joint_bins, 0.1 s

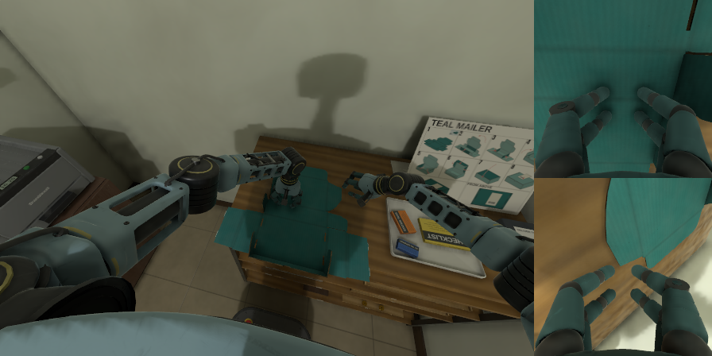R joints 56 37 -80 61 90 -33 -50, 629 -195 914, 45 40 -80, 32 76 56, 20, tips 18 -18 131, 19 19 131, -19 18 131, -19 -18 131. L joints 65 1 -97 40 79 -67 -47, 535 39 877, 0 0 -100, 1 100 0, 35, tips 18 26 131, 19 -25 131, -19 -24 131, -19 24 131. Torso joints 853. Base. Camera 122 16 1546, 59 14 -79, 23 -97 0

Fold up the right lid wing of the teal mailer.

125 123 130 120 131 130 121 46 128 128 128 128 128 128 128 128 128 128 128 128 128 128 128 127 128 128 128 90 128 128 128 128 128 128 128 128 128 128 128 128 128 128 128 128
